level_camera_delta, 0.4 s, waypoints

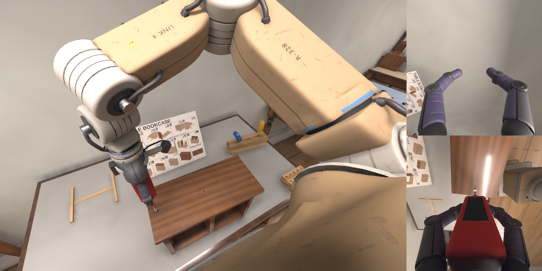R -150 392 203, -2 100 -1, 49 0 -87, 34, tips 0 -24 145, 0 27 146. L -420 100 213, -44 1 90, -2 -100 0, 47, tips 0 32 146, 0 -31 146. Base. Head -40 44. Camera 822, 0 70 72, 100 0 0

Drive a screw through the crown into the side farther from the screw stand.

R501506500500503500485t500539478i500444463 L500500500500500500499t500500500i500500500 E500500
